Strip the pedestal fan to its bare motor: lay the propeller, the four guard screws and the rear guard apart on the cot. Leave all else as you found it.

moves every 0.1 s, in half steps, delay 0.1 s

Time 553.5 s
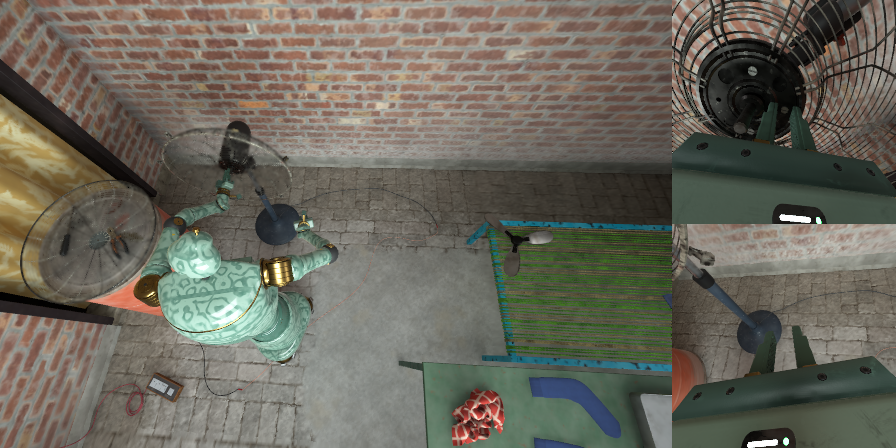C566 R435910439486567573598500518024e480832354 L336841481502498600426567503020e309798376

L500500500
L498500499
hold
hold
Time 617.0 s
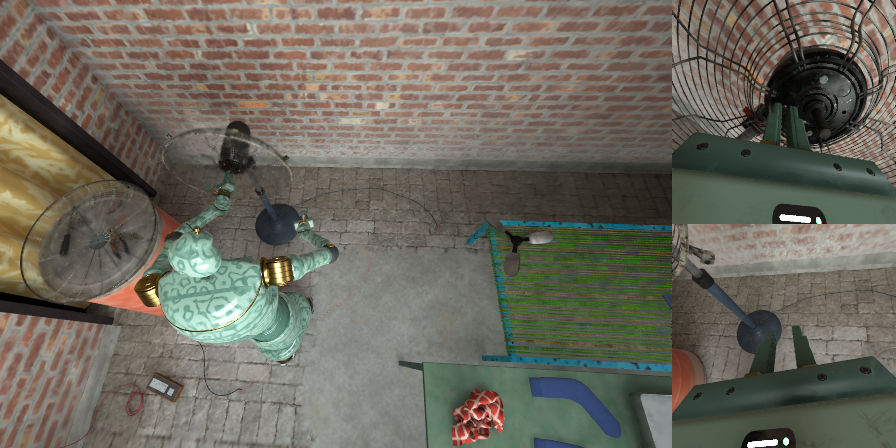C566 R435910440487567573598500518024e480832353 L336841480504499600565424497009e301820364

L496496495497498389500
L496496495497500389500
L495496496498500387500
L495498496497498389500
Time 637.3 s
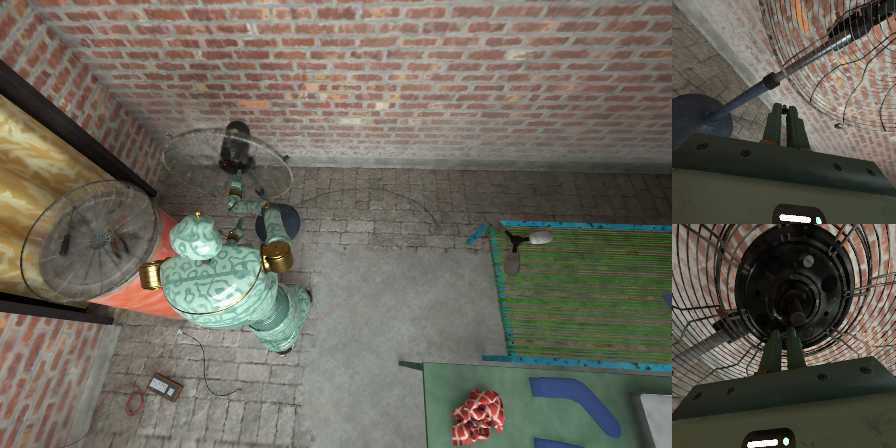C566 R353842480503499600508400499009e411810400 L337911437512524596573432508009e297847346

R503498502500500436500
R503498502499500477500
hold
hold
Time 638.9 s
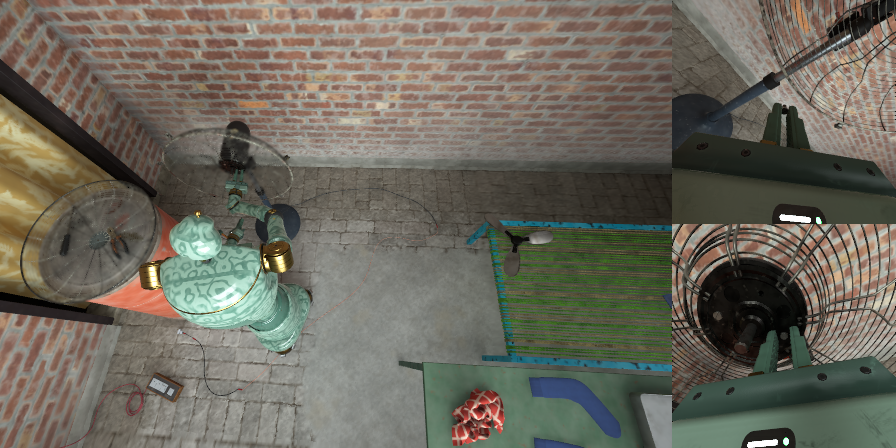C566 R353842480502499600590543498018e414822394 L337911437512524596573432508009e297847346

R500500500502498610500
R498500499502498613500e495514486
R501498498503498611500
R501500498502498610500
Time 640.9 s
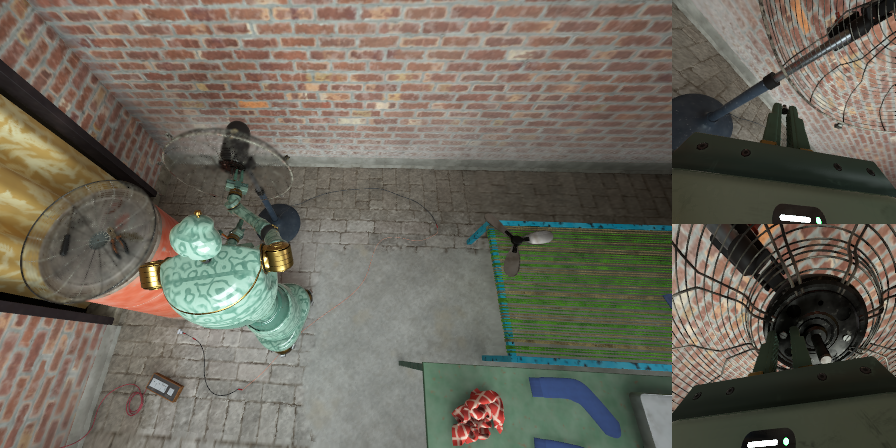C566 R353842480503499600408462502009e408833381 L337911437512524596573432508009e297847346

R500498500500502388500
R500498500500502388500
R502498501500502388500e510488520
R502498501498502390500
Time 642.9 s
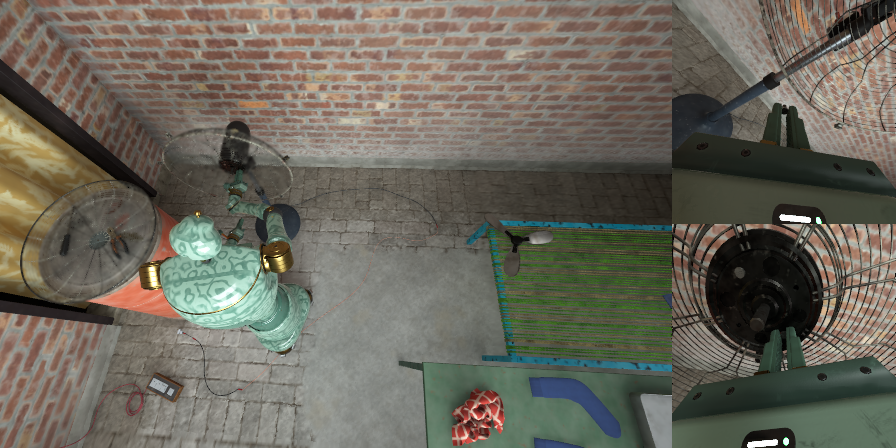C566 R353842480503499600579439497008e413816397 L337911437512524596573432508009e297847346

R502498501500502388500e495472514
R502498501500502388500
R502498501498502390500
R503498502498502397500
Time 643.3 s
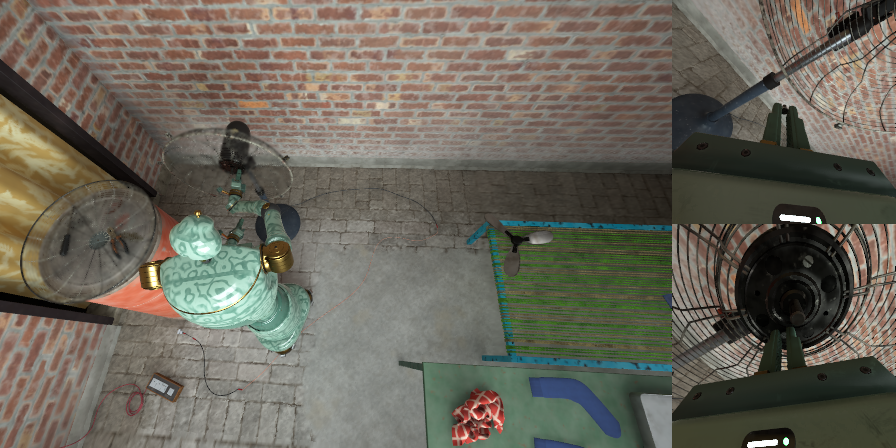C566 R353842480503498600508400498008e412811399 L337911437512524596573432508009e297847346

R503498502498502434500
R503498502499500477500
R503498502500500497500
hold
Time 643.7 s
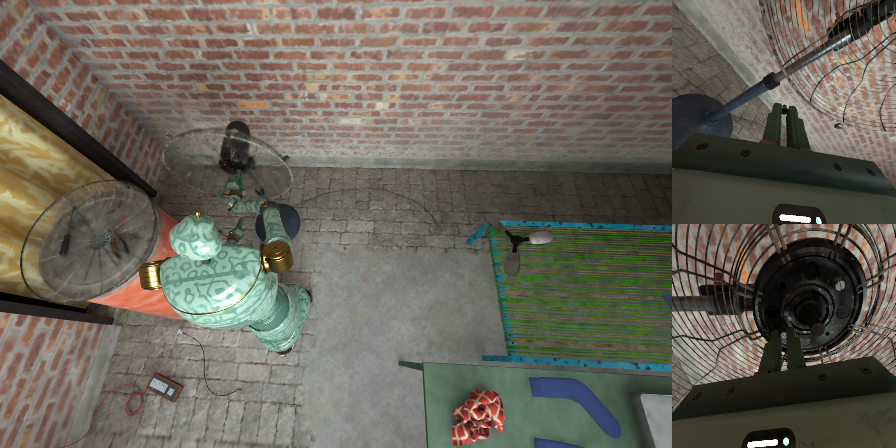C566 R353842479502499600479402499008e411809400 L337911437512524596573432508009e297847346

R502498501500500510510
R502498501502500548500
R502500501501498590500e505516494
R501502498500498609500
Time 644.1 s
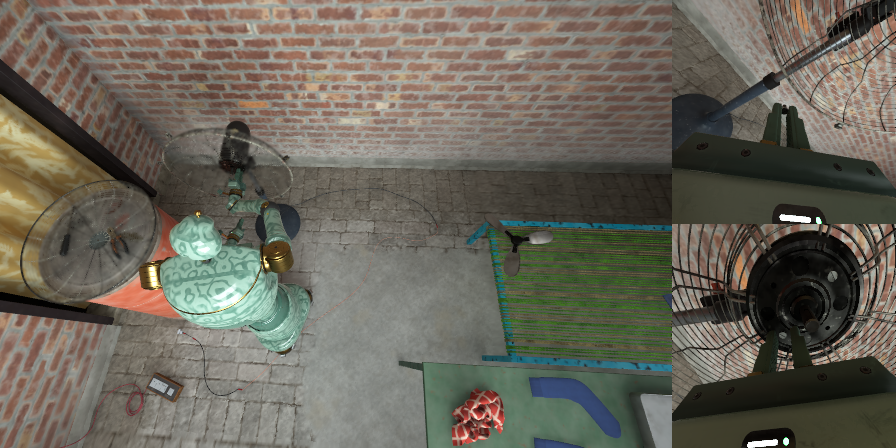C566 R353842480503499600513401498018e412811400 L337911437512524596573432508009e297847346

R501500498502498610500
R500500500503498611500
R500498500503498611500
R501498498502496613500
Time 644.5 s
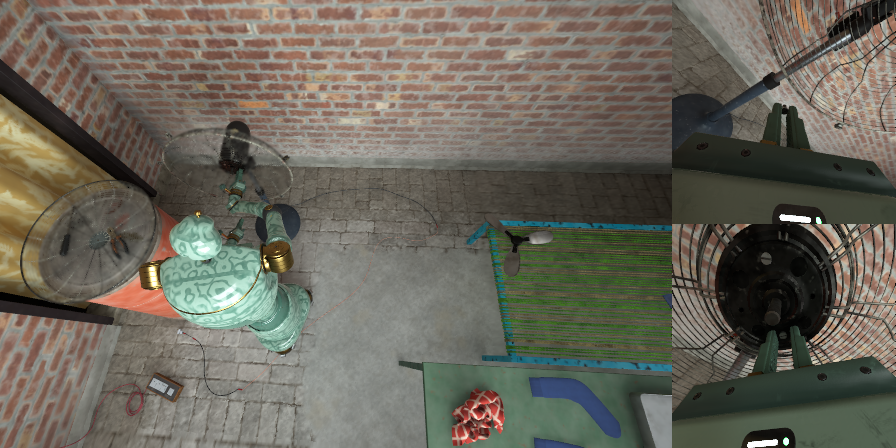C566 R353842480503499600576435497018e413815398 L337911437512524596573432508009e297847346

R501500498503496611500e505518489
R501500498502498610500
R498498499500498612500
R498500499502498613500
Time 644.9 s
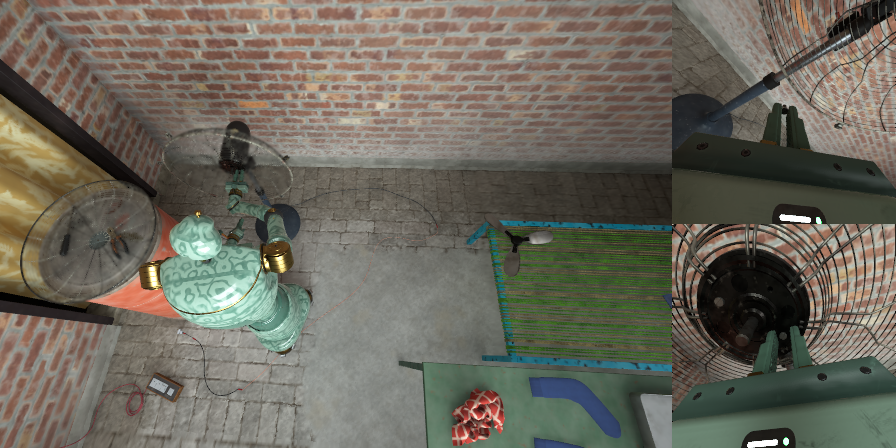C566 R353842480503499600597523498018e414821394 L337911437512524596573432508009e297847346

R501498498503498611500
R501500498503498611500
R500500500503498611500e497512488
R500500500500496612500
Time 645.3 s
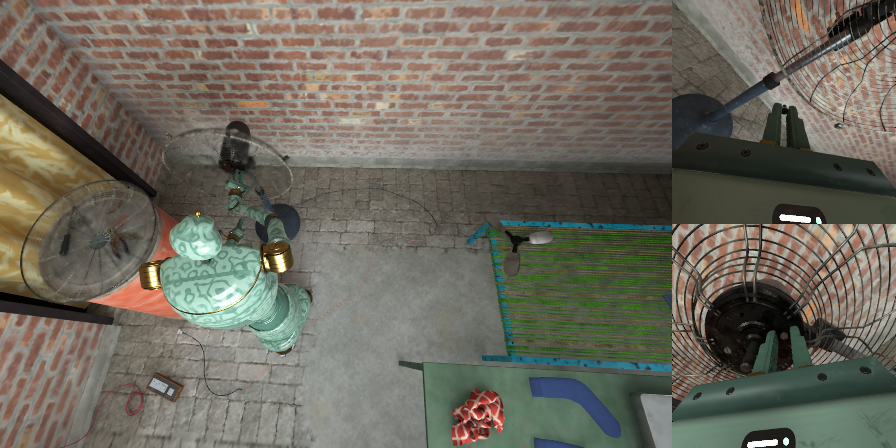C566 R353842480503499600557582500018e413825391 L337911437512524596573432508009e297847346

R500498500500496612500
R503498500502498610500
R501498498503498611500
R500500497502498610500
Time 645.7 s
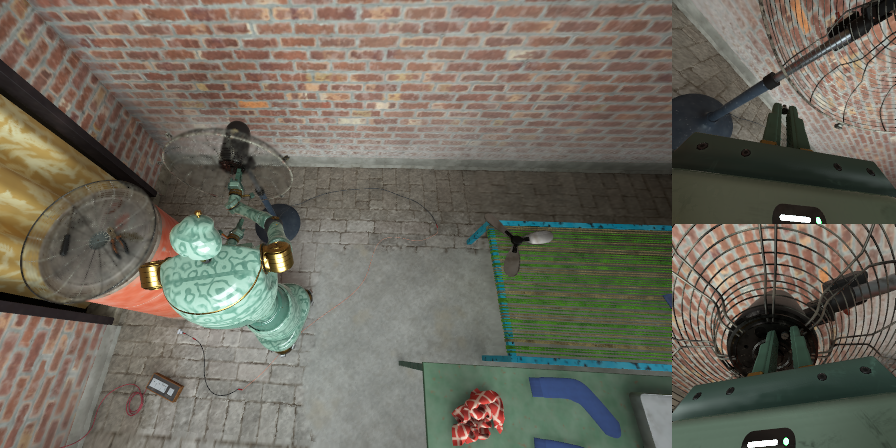C566 R353842480502499600477597502018e413828388 L337911437512524596573432508009e297847346

R500500500500498612500
R502498501500498612500e494508488
R501500498503498611500
R500498497503498611500
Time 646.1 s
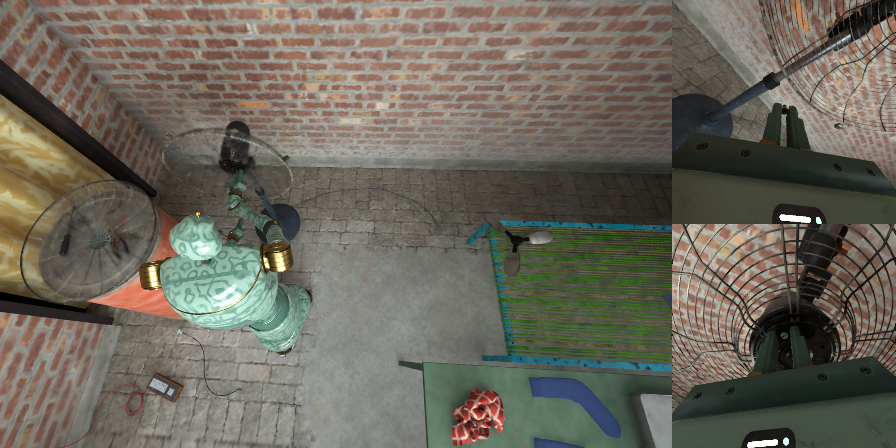C566 R353842480503499600408538503018e410831384 L337911437512524596573432508009e297847346

R501500498502498610500
R500498500502496610500
R500500500501496604500e494506491
R500500500502498566500
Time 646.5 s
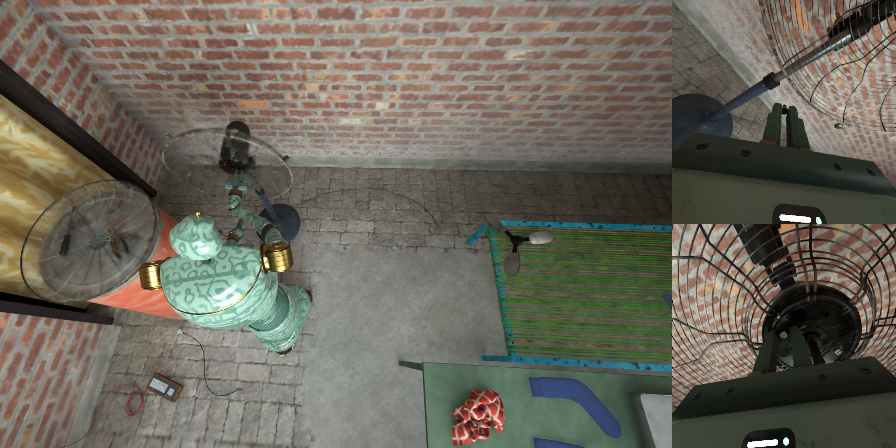C566 R353842480502499600409459502018e408833380 L337911437512524596573432508009e297847346

R500500500501500523500
hold
hold
hold
R501498498500502453481
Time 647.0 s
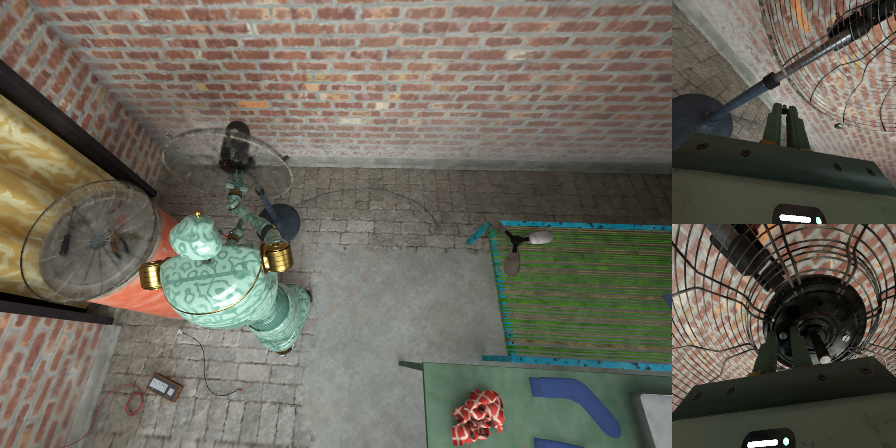C566 R353842480503499600413450502018e408833380 L337911437512524596573432508009e298847346

R501500498498502407500
R500498500498502390500e513492517
R500498500500502388500
R500500500498502390500
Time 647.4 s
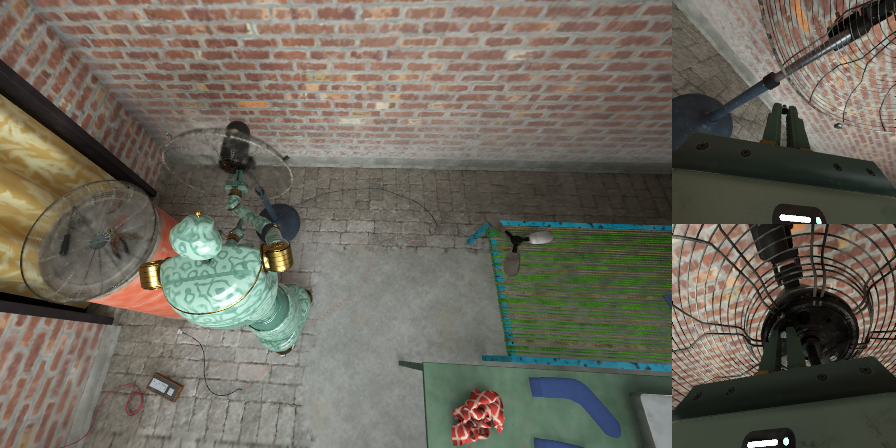C566 R353842480503499600400503503009e409832382 L337911437512524596573432508009e297847346

R502500501498502390500
R503500500500502388500e511486518
R503498500498502387500
R503498500497502389500
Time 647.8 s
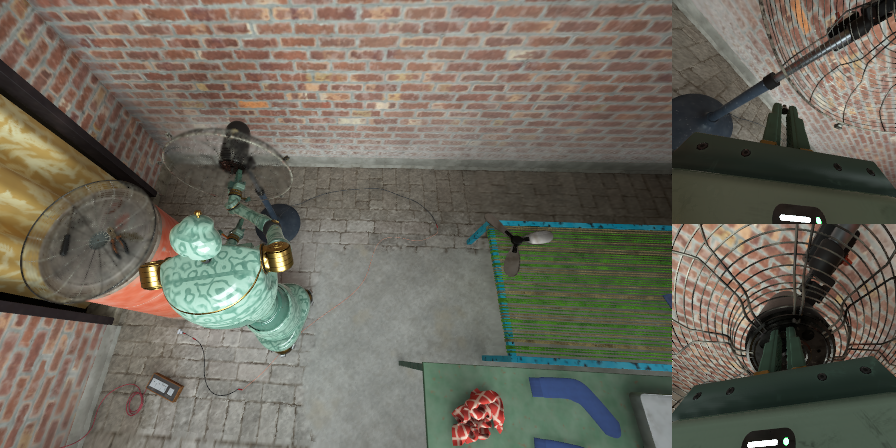C566 R353842480503498600444582503009e412829386 L337911437512524596573432508009e297847346

R503498500498502390500
R503498500500502388500
R503498500500502388500e505480521
R503498500500502388500
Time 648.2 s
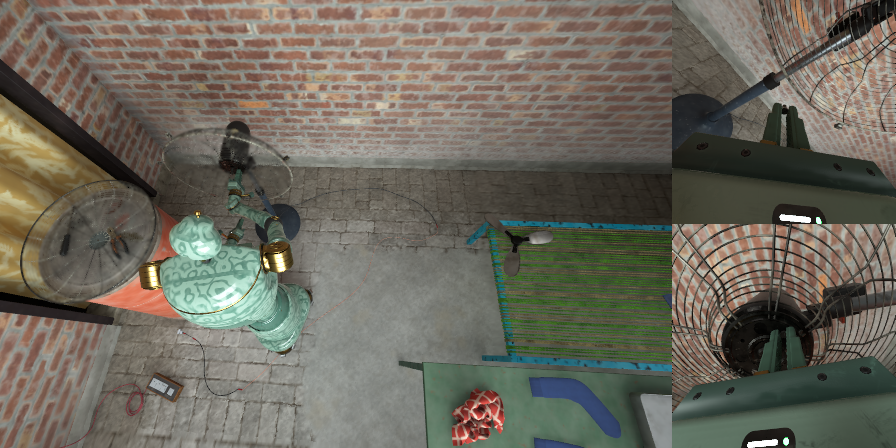C566 R353842480502499600513599501009e413827389 L337911437512524596573432508009e297847346

R504498501501502390500
R504498501500502388500
R504498501500504388500
R503496500500504388500e499476519
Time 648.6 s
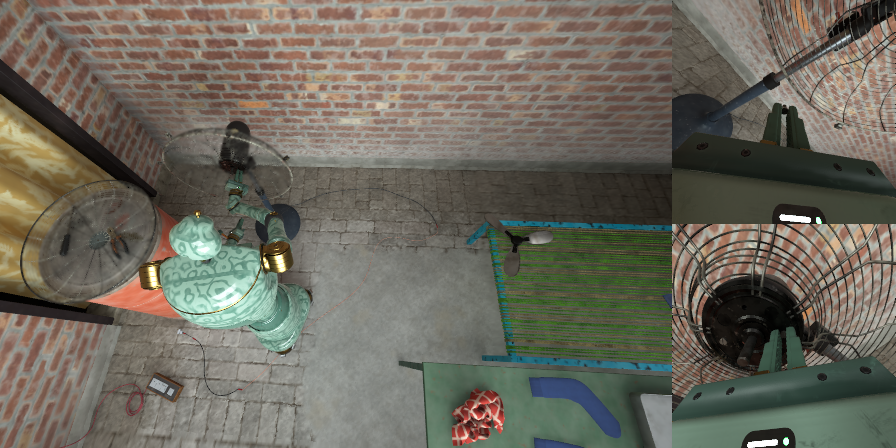C566 R353842480502499600588547498009e414822393 L337911437512524596573432508009e298847346

R503496500500502391500
R502496501500502388500
R502496501500502388500
R502496501498502390500
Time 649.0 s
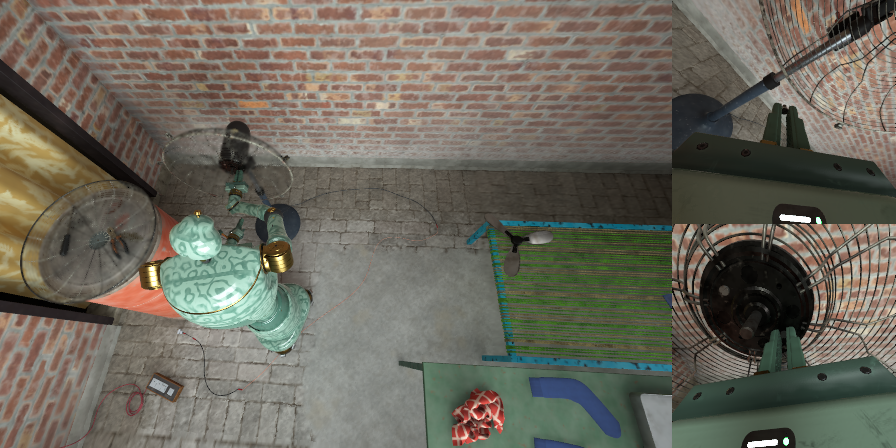C566 R353842479503499600594466497009e413818396 L337911437512524596573432508009e297847346

R502498501500502388500
R502498501500502388500e494470515
R502498501498502390500
R502498501498502390500
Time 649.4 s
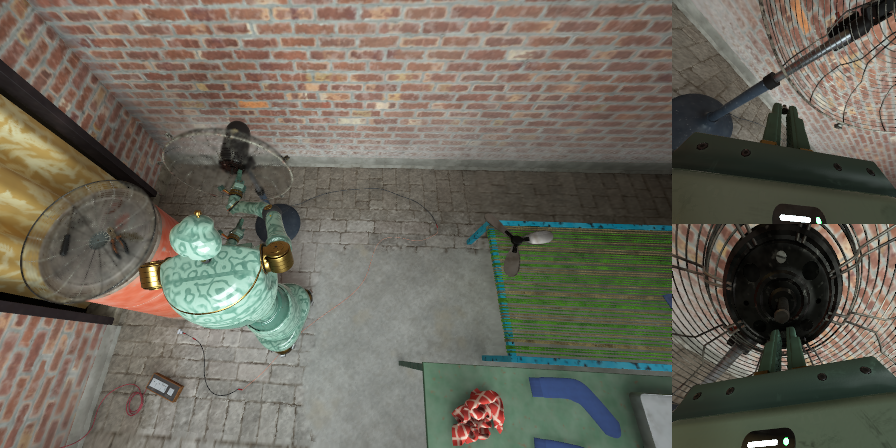C566 R353842479503499600547412497009e412814398 L337911437512524596573432508009e297847346

R502498501498502397500
R502498501497500436500
R502498501499500477500
hold
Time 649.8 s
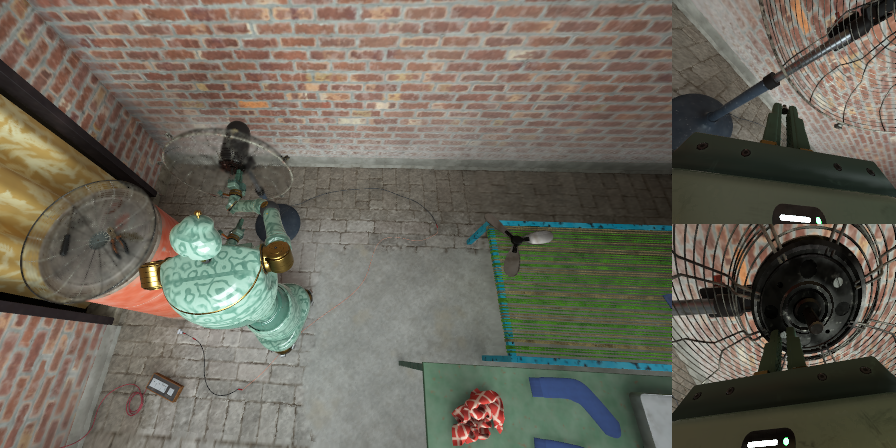C566 R353842479502499600479402499009e411809401 L337911437512524596573432508009e297847346

hold
R502500501500500547510
R502500501501498594509
R500500500500496612500
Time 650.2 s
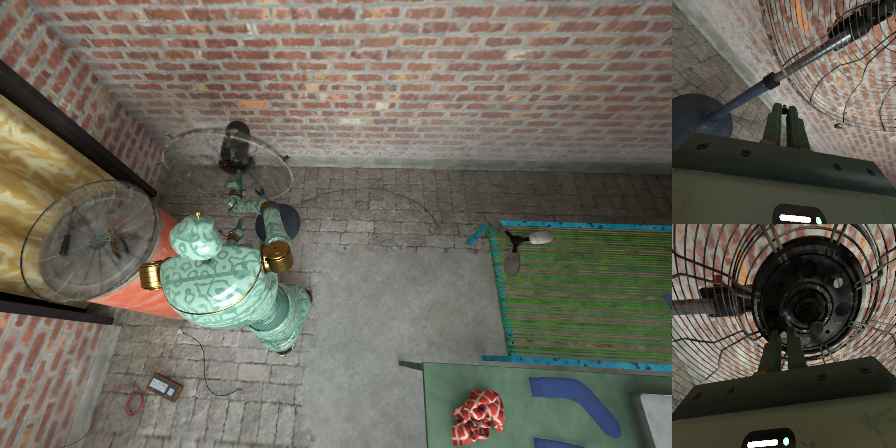C566 R353842479503498600491400499019e412810400 L337911437512524596573432508009e297847346

R498498499502498613500e505520489
R500498497502498613500
R500500497503498611500
R501500498503498611500
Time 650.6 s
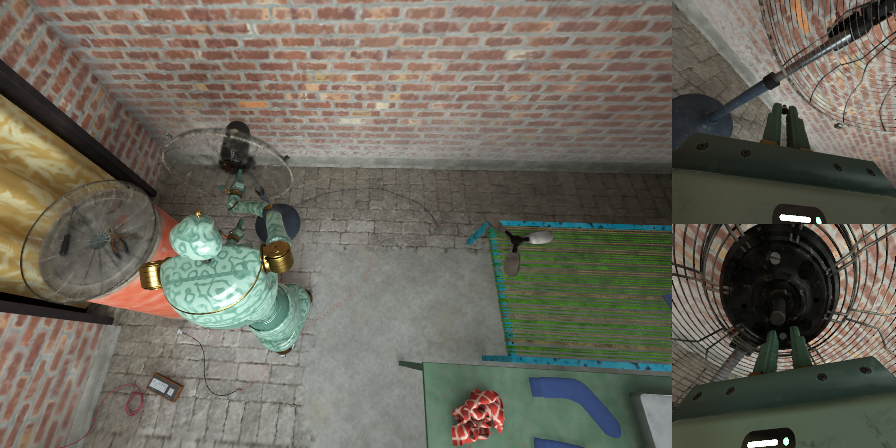C566 R353842480503499600569427497018e413815398 L337911437512524596573432508009e297847346

R500500500502496613500
R500498500503496611500
R501498498502498610500e499516487
R501500498500498612500
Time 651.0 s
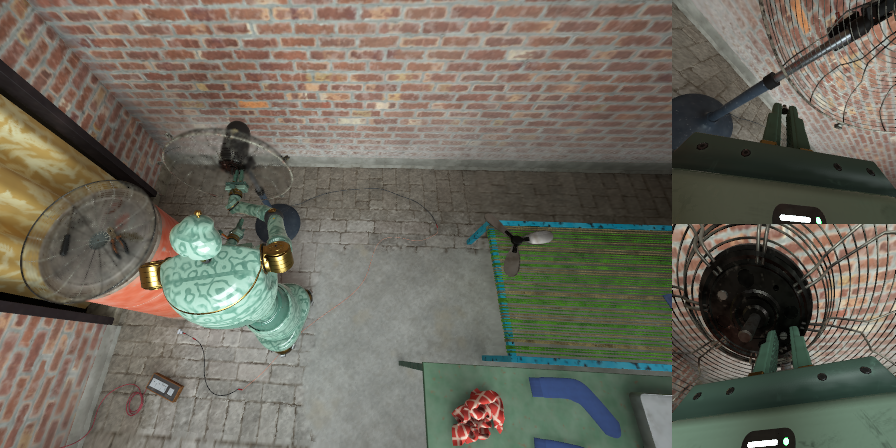C566 R353842480502499600599513498018e414821394 L337911437512524596573432508009e297847346

R500500500503498611500
R500500500503498611500
R498498499500496612500
R501500498502496610500e499516487
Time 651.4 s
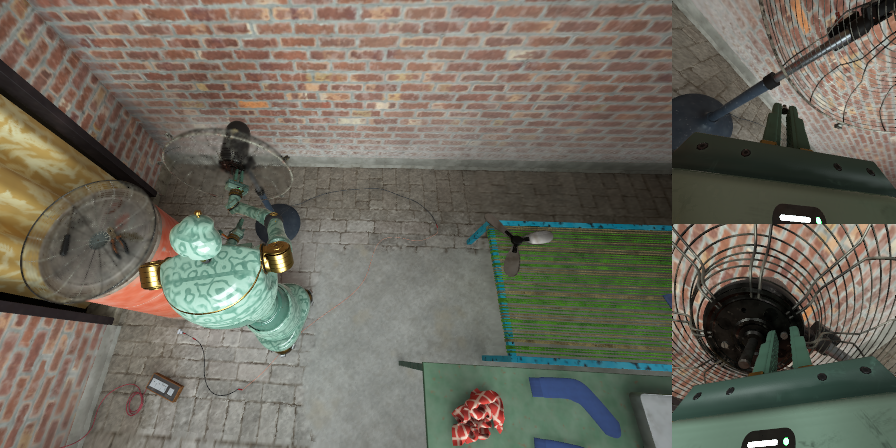C566 R353842480503499600565576499018e413825391 L337911437512524596573432508009e298847346

R503500500502498610500
R500498500502498610500
R500498500500498612500
R501498498502498613500
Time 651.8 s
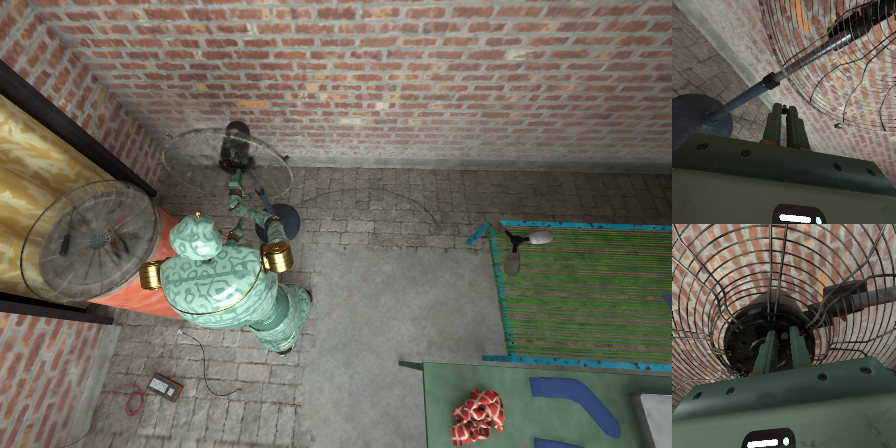C566 R353842480502499600477597502018e412829387 L337911437512524596573432508009e297847346

R501500498503498611500e494510488
R501500498502498610500
R500500500502498610500
R500498500502498610500
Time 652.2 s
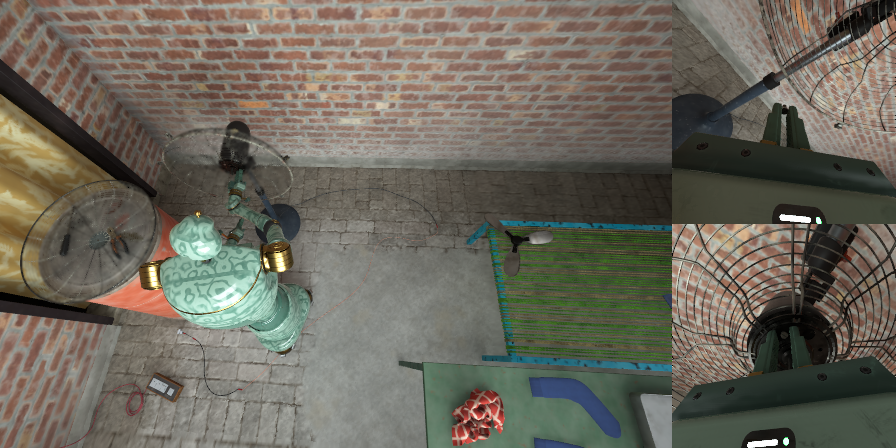C566 R353842480503499600412548503018e410831383 L337911437512524596573432508009e297847346

R501500498500496612500
R501498498502496613500
R500500500502498603500e491504491
R500500500501500563500
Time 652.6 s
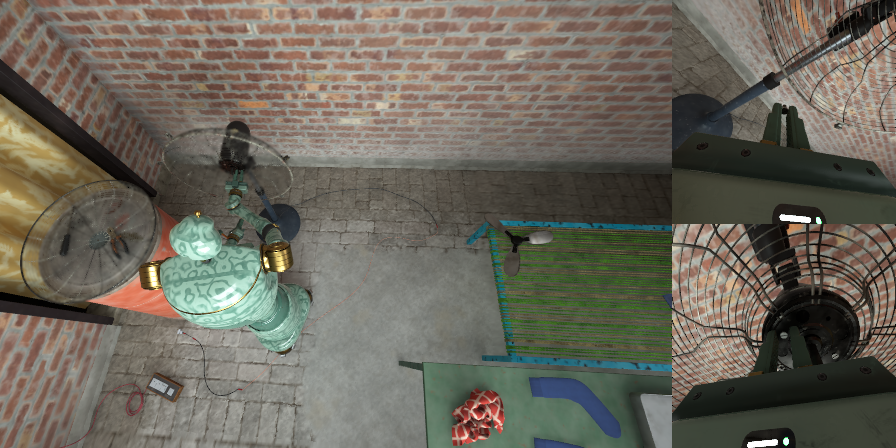C566 R353842480502499600406467502018e408833380 L337911437512524596573432508009e297847346

R500500500501500523500
hold
hold
R501498498500500453482
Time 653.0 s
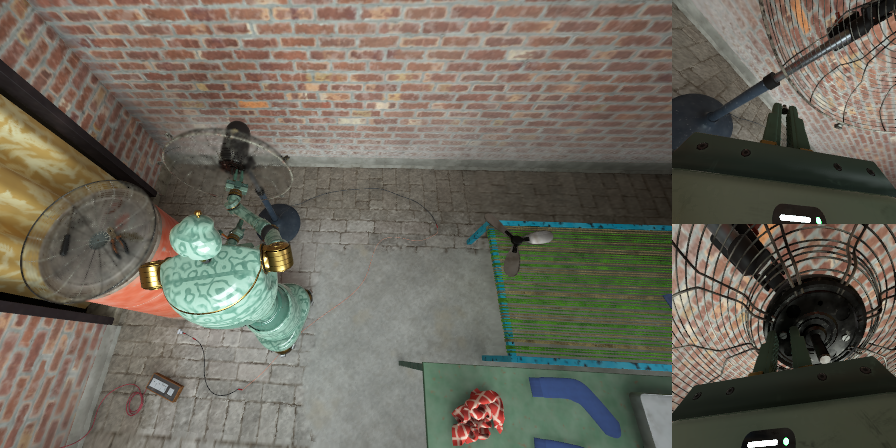C566 R353842480503499600413450502018e408833380 L337911437512524596573432508009e297847346

R501498498498502407500
R502500501498502390500
R500498500500502388500e510488517
R500498500500502388500
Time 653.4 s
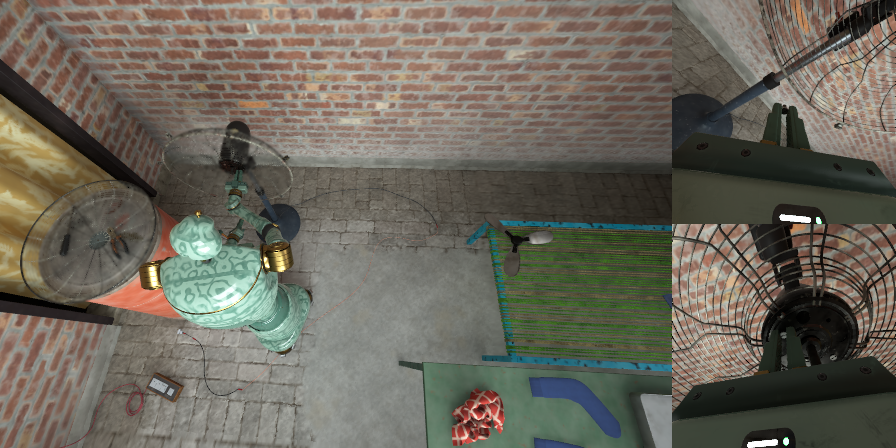C566 R353842480503499600400502503009e409833382 L337911437512524596573432508009e297847346

R502498501500502388500
R502498501500502388500
R502498501498504390500e509486519
R503498500500504388500
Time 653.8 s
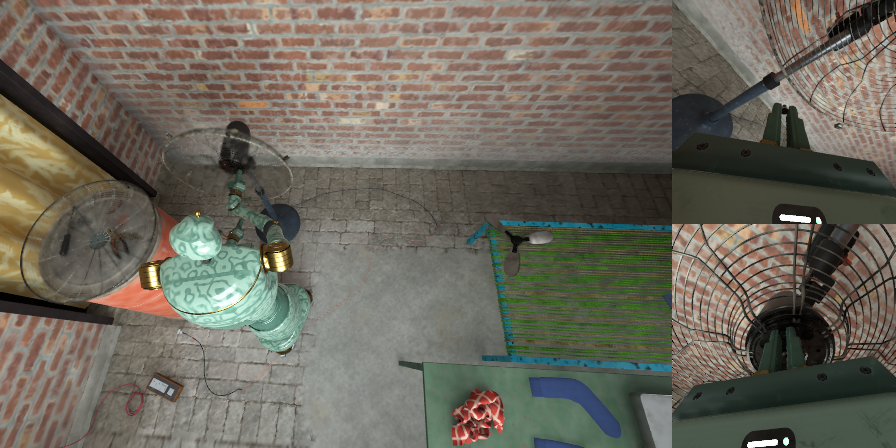C566 R353842480502498600435576503009e411830385 L337911437512524596573432508009e298847346

R503498500500502388500
R503498500498502390500
R503498500500502388500e506480519
R503498500500502388500
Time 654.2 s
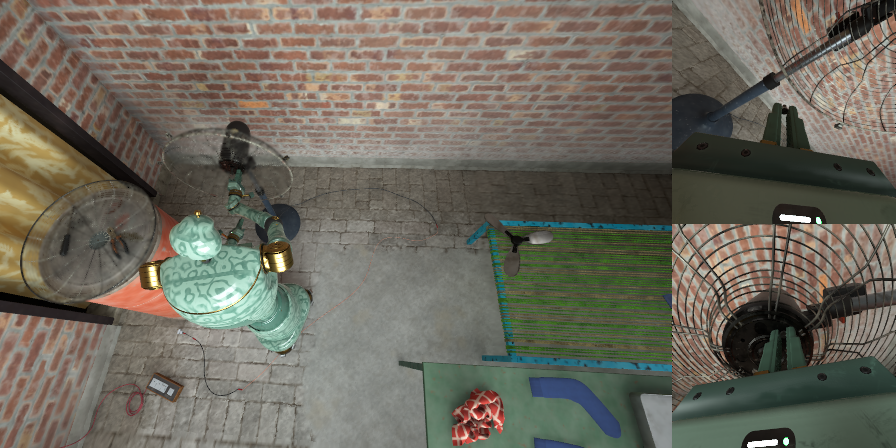C566 R353842479502499600523597501009e413826390 L337911437512524596573432508009e297847346

R503498500500504388500
R503498500500504388500
R503498500498502390500e503478520
R503496500498502390500
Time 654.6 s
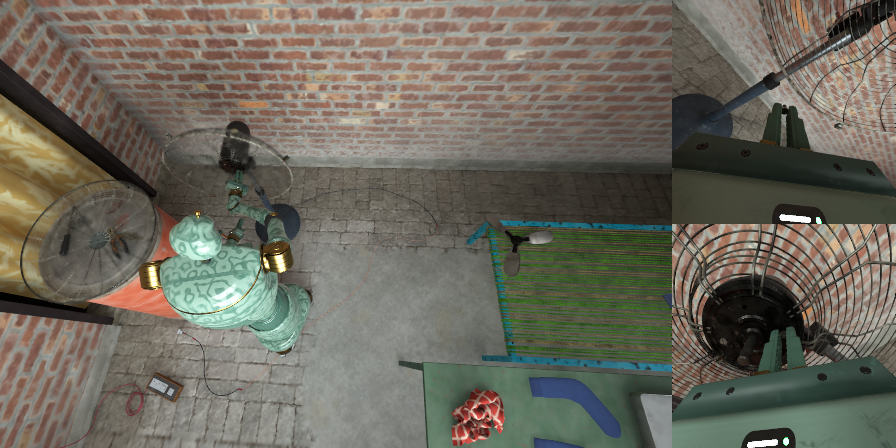C566 R353842479503499600588548498009e414822393 L337911437512524596573432508009e298847346

R502496501500502388500
R502496501500502388500
R502496501500502388500
R502496501500502388500e497474518
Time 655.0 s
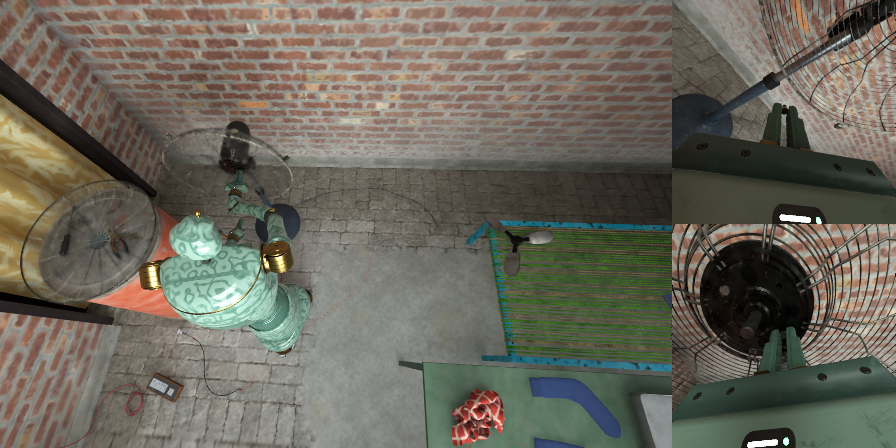C566 R353842479503499600597477497009e414819395 L337911437512524596573432508009e298847346

R502498501500502388500
R502498501500500388500
R502498501498500390500
R502498501498502390500
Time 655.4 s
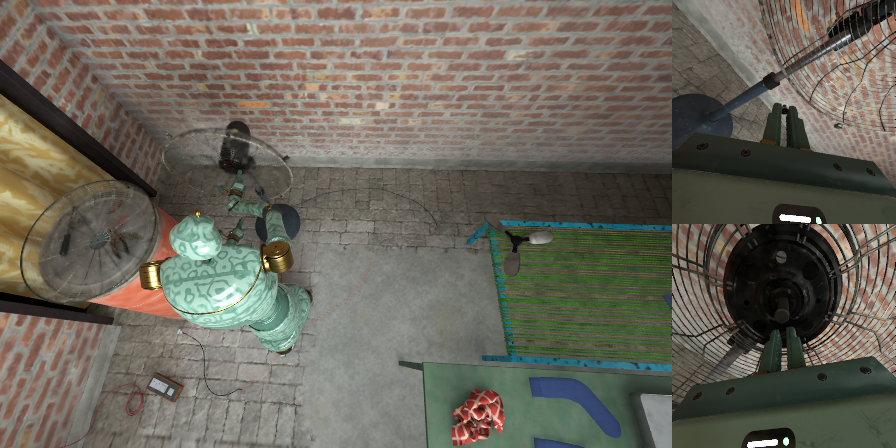C566 R353842479502499600538407498009e413813399 L337911437512524596573432508009e297847346

R502498501498502397500e487472511
R502498501500502436500
R502498501499500477500
R502498501500500497500
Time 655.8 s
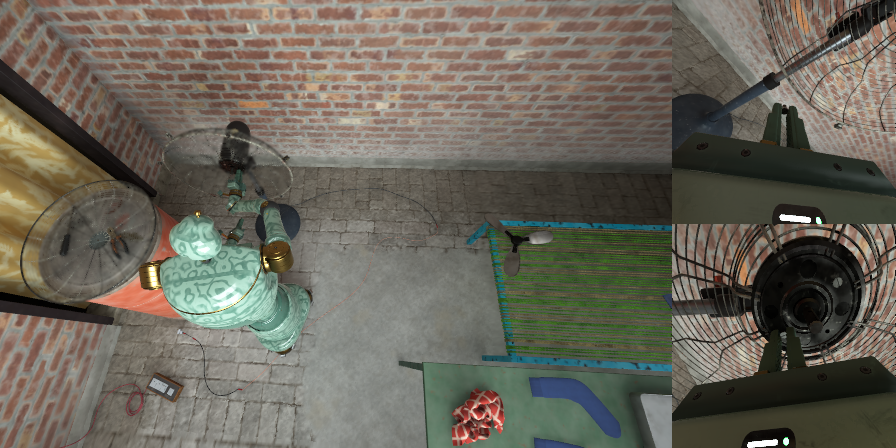C566 R353842479503498600479402499009e411809400 L337911437512524596573432508009e297847346

hold
R502498501500500510510
R502498501500500547509
R502500501501498590500
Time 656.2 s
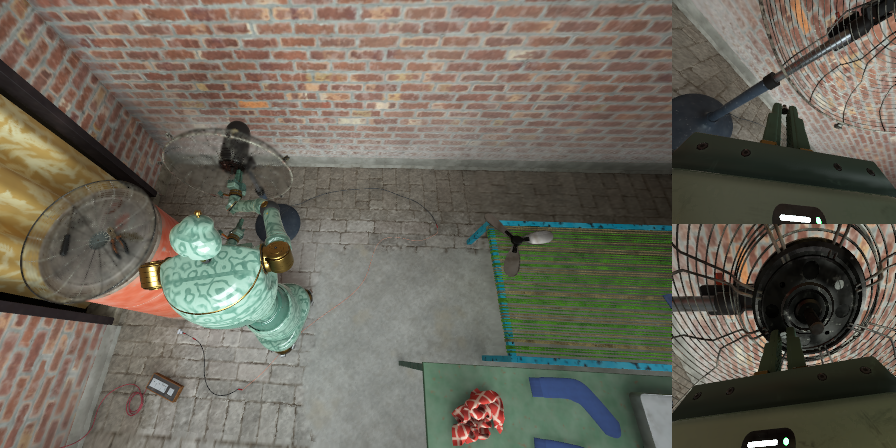C566 R353842479503499600485401499019e412810400 L337911437512524596573432508009e297847346

R501502498503498608500
R501500498502498610500
R498500499502496613500
R498500499502496613500e504520491
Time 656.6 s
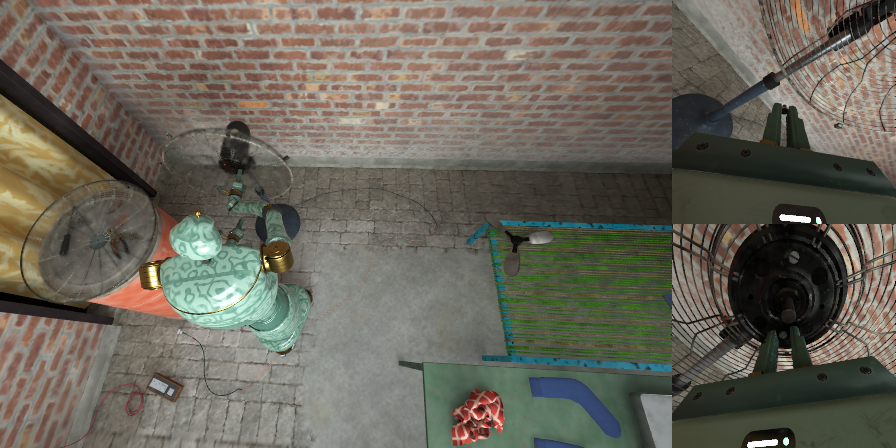C566 R353842479503499600552414498018e413814398 L337911437512524596573432508009e297847346

R501500498502498610500
R501498498502498610500
R501498498503498611500
R500500500503498611500
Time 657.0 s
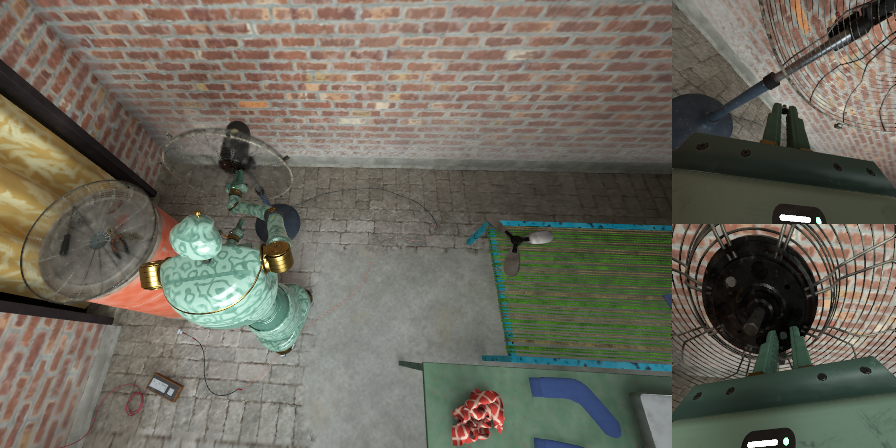C566 R353842479502499600598481497018e414819396 L337911437512524596573432508009e297847346

R500500500502498613500
R501500498500498612500e499514487
R501498498502496610500
R500498500503498611500
